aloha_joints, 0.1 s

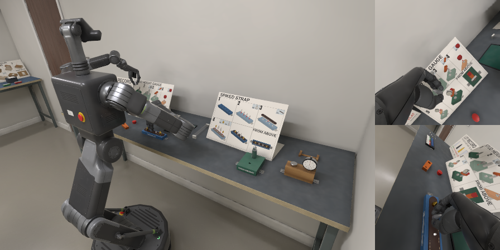R joints 43 29 -70 111 44 -61 9, 355 21 40, 0 0 -100, 43 90 0, 6, tips 14 35 124, 24 55 125, 6 57 125, -10 42 56, -22 42 51. L joints 94 64 -81 112 75 -69 36, 482 253 300, 1 -1 -100, -96 27 -1, 7, tips 14 -34 124, 24 -54 125, 6 -57 125, -10 -43 56, -22 -42 51. Torso joints 390. Base. Camera -498 -951 699, 70 55 -45, 58 -81 -7
[1.647, 1.109, -1.422, 1.954, 1.318, -1.210, 0.622, 0.07, 0.014, -0.034, 0.124, 0.024, -0.054, 0.125, 0.006, -0.057, 0.125, -0.010, -0.043, 0.056, -0.022, -0.042, 0.051, 0.744, 0.499, -1.226, 1.940, 0.776, -1.068, 0.156, 0.06, 0.014, 0.035, 0.124, 0.024, 0.055, 0.125, 0.006, 0.057, 0.125, -0.010, 0.042, 0.056, -0.022, 0.042, 0.051, 0.390, 0.000, 0.000, 0.000]

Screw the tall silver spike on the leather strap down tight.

[1.647, 1.108, -1.422, 1.953, 1.318, -1.210, 0.622, 0.00, 0.017, -0.042, 0.122, 0.022, -0.048, 0.124, 0.006, -0.054, 0.124, -0.010, -0.042, 0.056, -0.021, -0.042, 0.051, 0.586, 0.399, -1.166, 2.031, 0.302, -1.337, 0.697, 0.00, 0.016, 0.044, 0.122, 0.023, 0.051, 0.124, 0.006, 0.053, 0.124, -0.011, 0.041, 0.057, -0.021, 0.042, 0.051, 0.390, 0.000, 0.000, 0.000]
